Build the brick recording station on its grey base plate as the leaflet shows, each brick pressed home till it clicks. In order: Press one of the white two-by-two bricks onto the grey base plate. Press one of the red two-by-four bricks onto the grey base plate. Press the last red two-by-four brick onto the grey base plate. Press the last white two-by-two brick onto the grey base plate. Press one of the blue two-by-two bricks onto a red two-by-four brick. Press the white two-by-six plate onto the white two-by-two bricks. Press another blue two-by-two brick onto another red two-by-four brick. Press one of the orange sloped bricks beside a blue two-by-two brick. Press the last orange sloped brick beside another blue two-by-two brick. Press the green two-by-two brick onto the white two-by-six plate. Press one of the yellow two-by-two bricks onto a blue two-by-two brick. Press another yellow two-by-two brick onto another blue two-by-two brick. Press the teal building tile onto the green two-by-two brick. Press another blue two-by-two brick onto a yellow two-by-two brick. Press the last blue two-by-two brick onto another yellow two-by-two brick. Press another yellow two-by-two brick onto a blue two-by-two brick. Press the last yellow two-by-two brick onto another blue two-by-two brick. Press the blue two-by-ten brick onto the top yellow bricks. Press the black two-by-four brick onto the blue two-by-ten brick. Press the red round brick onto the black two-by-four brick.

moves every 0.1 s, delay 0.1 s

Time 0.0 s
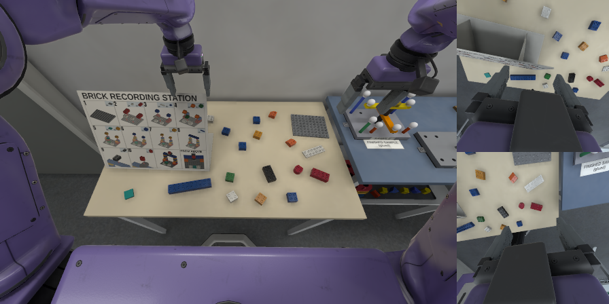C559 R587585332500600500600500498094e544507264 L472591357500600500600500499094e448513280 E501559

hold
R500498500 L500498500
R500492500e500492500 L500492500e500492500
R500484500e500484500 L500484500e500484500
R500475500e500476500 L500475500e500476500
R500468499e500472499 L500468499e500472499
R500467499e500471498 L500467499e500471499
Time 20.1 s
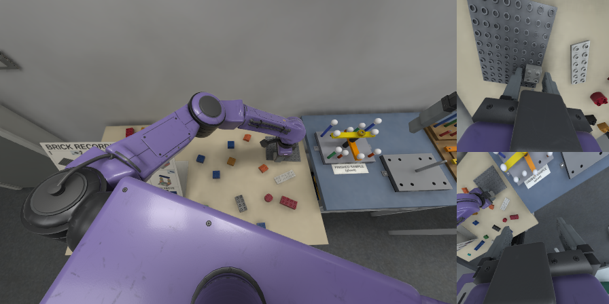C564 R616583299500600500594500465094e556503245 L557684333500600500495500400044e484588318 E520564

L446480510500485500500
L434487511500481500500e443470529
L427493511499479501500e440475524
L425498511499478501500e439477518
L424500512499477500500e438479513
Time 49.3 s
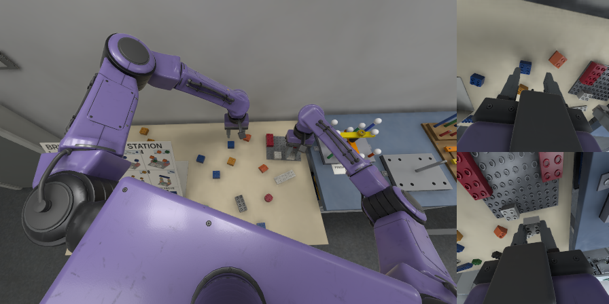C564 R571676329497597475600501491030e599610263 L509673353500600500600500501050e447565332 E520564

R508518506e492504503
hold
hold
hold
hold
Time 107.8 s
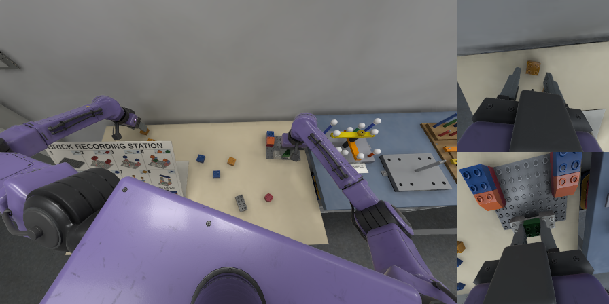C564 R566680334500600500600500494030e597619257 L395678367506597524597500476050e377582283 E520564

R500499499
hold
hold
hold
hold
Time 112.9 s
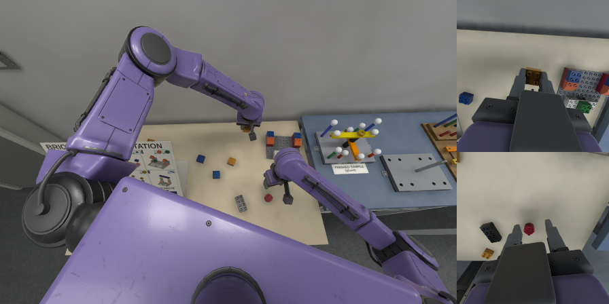C564 R545672296500600500597500524050e605623238 L525668361502597524600501491030e462561330 E520564

L566503495500498499500e551529481
L550509496e540531482
L533513498501499500500
L517511499
hold
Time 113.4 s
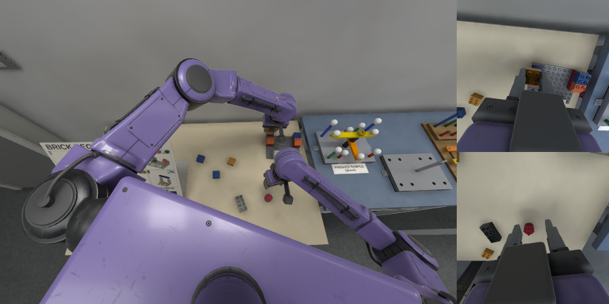C564 R544672296500600500597500524050e605623238 L549670359501597524600500493030e480572323 E520564

hold
hold
hold
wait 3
L500503501
L501507502
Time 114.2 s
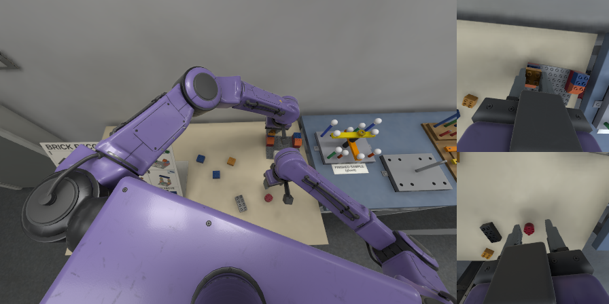C564 R545672296500600500597500524050e605623238 L551672359501597525600500493030e483575321 E520564

L501508502
L501508501
L500507501
L500508500
L500510500
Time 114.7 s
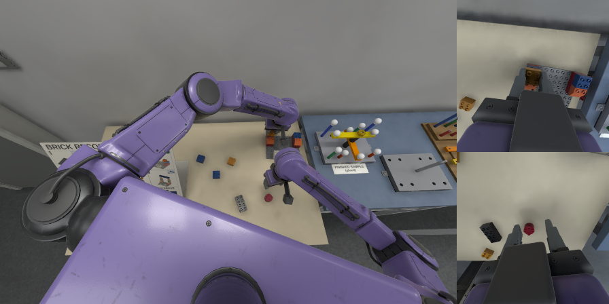C564 R545672296500600500597500524050e605623238 L551675360501597525600501494030e484577321 E520564

L500513500
L500513500
hold
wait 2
L500505500
L500500499499500500514
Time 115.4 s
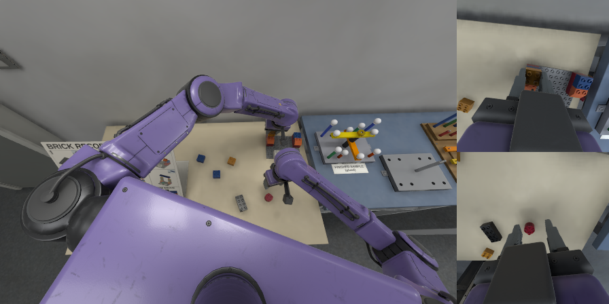C564 R545672296500600500597500524050e606623239 L552676361502597526600500494030e485579321 E520564

L500499499
hold
hold
hold
L499499500
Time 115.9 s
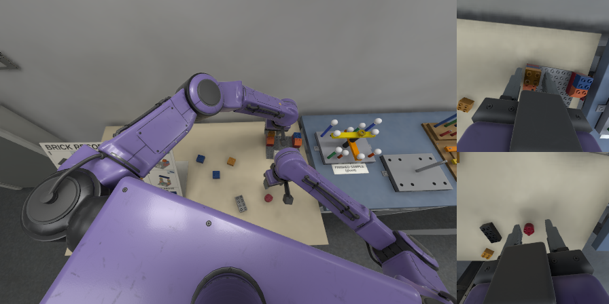C564 R545672296500600500597500524050e605623238 L551675359501597525600500494044e484577320 E520564

hold
hold
hold
R493501500502504500500 L500492500
R485502500505508501500 L498483498
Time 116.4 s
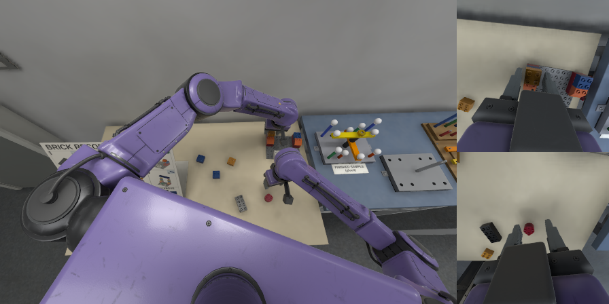C564 R545672296500600500597500524050e605623238 L551675359501597525600500494044e484577320 E520564

R470506500510515502500e485514496 L490473493499503500500e483472512
R457511499515522502500e475521494 L478468485498507500506e471462517
R444515497519528501500e463527493 L464472474496513500500e458457520
R438516493521531499500e453530493 L452481465495517501500e452459518
R438514480520532498500e448531486 L444493458494519501500e449467515
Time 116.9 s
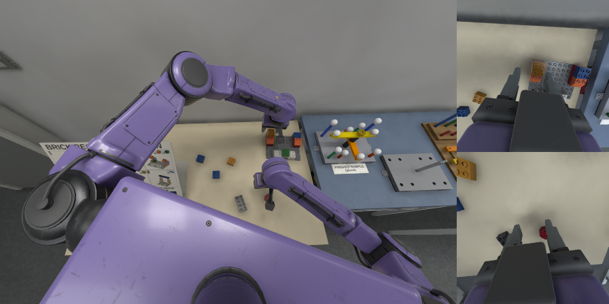C564 R533675296500599514600499503050e598628237 L546666356503597523599500487050e476566325 E520564

R443510467518531497500e446529478 L441501456494520502500e450476512
R452505453515528497500e450525467 L440506455494521502500e451482509
R460501443512525497500e456519464 L440508454494521503500e453487507
R469498436509521497500e464514462 L440509454494521503500e455490504
R475496433507519498500 L439509455494521503500e457492502
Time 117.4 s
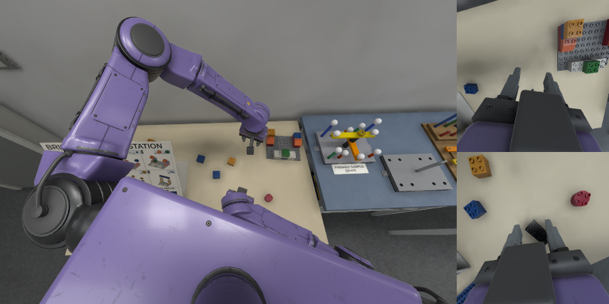C564 R512680283514593533592499462050e579640228 L523666340506599515592500461050e457556330 E520564

R480496437505515498500 L439509456494521504500e456496501
R485496442503513499500 L439509456494521504500e459497499
R489496452501510499500 L439510455495521504500e460498498
R492496462501507499500 L440510456495521504500e463499496
R495497475 L444508459496519504500e467500495
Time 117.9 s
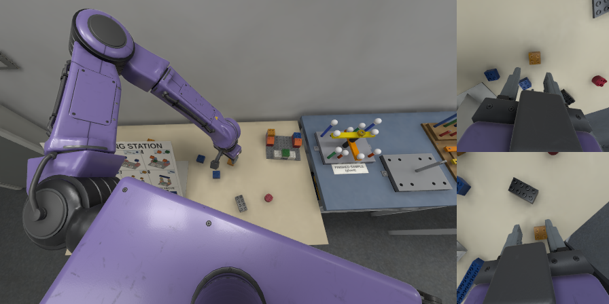C564 R503678258524590535582500443050e568642211 L499669322505600506577500436050e440554330 E520564

R498499487500502499500 L450507463496517504500e471501495
L459506470497514504500
L468505477497511503500
L480503486498507502500
hold
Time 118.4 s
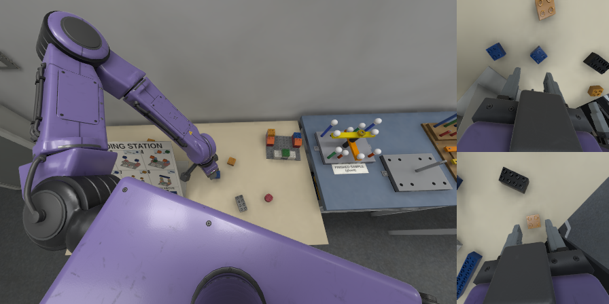C564 R502678252526590535580500440050e566642206 L479672308501600501560500420050e428554329 E520564

hold
L499500499
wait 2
R501504502
R503509504
R505516506
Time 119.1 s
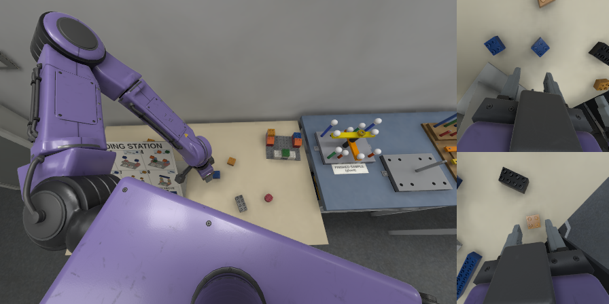C564 R502678252526590535580500440050e566642206 L477672306500600500558500418050e427554328 E520564

R506520508
R506521508
R505517507
R503511504
hold
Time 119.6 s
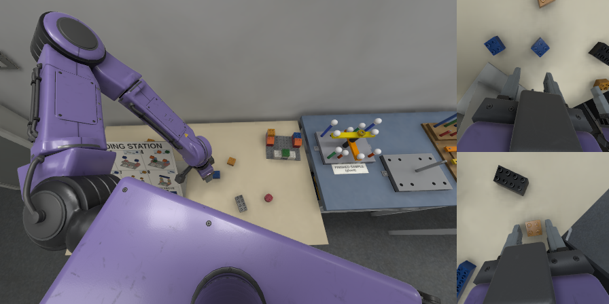C564 R504685255527590535580500440050e569642211 L477672306500600500558500418050e427554328 E520564

hold
R501501500500500501460
R500500500500500501460
R500500500500500500460
hold
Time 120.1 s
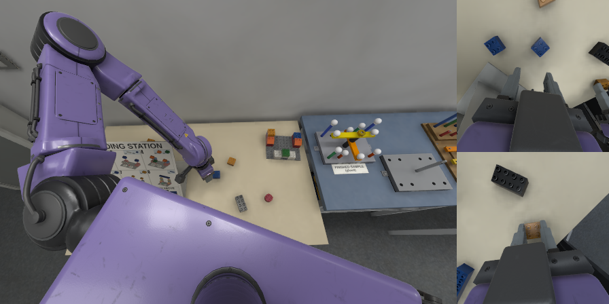C564 R505686255526590535580500440030e571642212 L477672307500600500558500418050e427554328 E520564

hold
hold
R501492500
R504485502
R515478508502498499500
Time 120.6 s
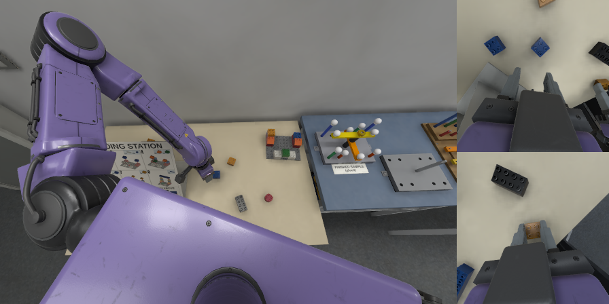C564 R505686255526590535580500440030e570642211 L477672306500600500558500418050e427554328 E520564

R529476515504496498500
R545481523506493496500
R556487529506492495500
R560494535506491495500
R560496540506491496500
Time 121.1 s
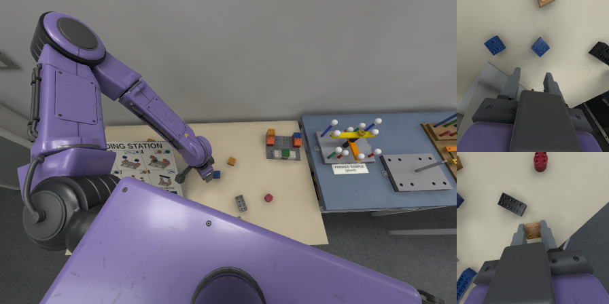C564 R517678262526587541584500445031e582639213 L477672307500600500558500418050e427554328 E520564

R556496545504490497500
R552495550503490498500
R547494553501491499500e547462527
R544493556501491500500e540462522
R541491558500491501500e534463519
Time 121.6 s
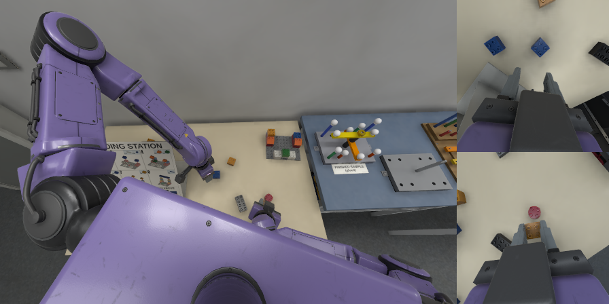C564 R539677279524584549590500457030e605626226 L477672306500600500558500418050e426554328 E520564

R539490559499491501500e529464518
R537490560498491501500e523467518
R536490561498492501500e518471518
R534489562498492501500e513474519
R533488562497492501500e509477520
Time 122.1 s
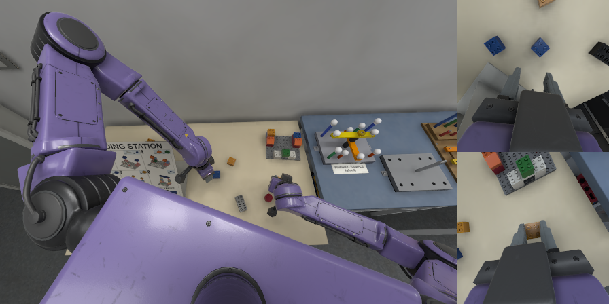C564 R555674303517585550595500468030e616613233 L477672307500600500558500418050e427554328 E520564

R532488563497492501500e506480521
R532488563497492501500e503482522
R531488563497491501500e499485524
R531488562497491501500e496486526
R531490562497492501500e493488528
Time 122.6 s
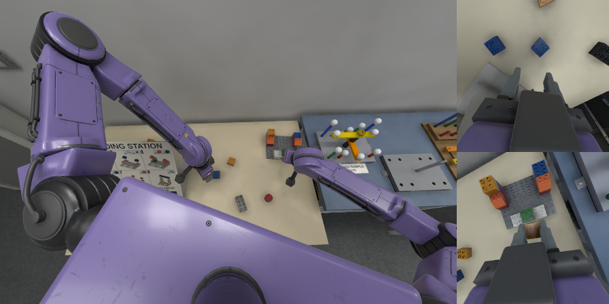C564 R568669328511587548598500479030e619605242 L477672306500600500558500418050e427554328 E520564

R531492562497492501500e489490530
R530497558497492501500e485494531
R527504552497493500500e482497529
R520511537498495500500
R512516523
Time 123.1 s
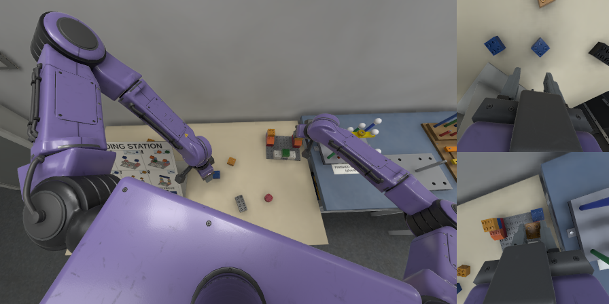C564 R580667352504590544600500490030e614601254 L477672306500600500558500418050e427554328 E520564

R505514510
hold
hold
hold
hold
